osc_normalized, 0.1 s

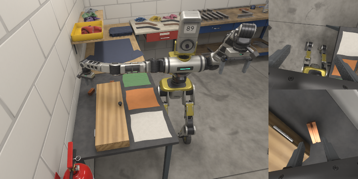R -12 -764 915, 0 0 -100, -41 -91 0, 44. L 444 139 1287, 0 0 -100, 0 -100 0, 110. Base. Camera 1197 -352 1793, -78 -2 -62, 1 100 -5

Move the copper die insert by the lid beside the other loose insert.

[0.005, -0.006, -0.111, 0.000, 0.002, 0.005, 0.20, 0.000, 0.000, 0.000, 0.000, 0.000, 0.000, -1.00, 0.000, 0.000, 0.000]
